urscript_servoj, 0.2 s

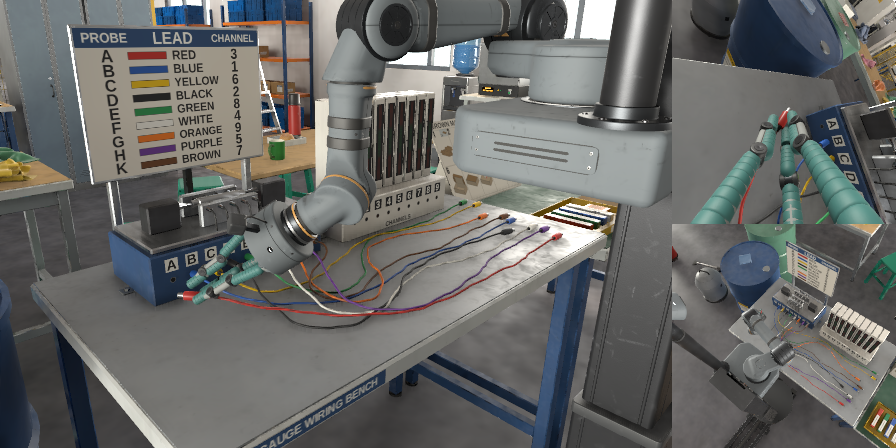R joints 30 -107 84 93 57 -60 104, 463 394 92, 64 49 -59, 47 36 81, 18. Torso joints 975. Base. Camera -257 768 480, 69 -65 -33, -69 -73 0
servoj([0.5252, -1.8655, 1.4658, 1.6220, 0.9967, -1.0467, 1.8131])
rq_move(220)
set_torso([0.975])
set_base([0.000, 0.000, 0.0000])

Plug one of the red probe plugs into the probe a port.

servoj([0.4024, -1.7905, 1.4959, 1.5298, 1.2945, -1.0180, 1.7252])
rq_move(255)
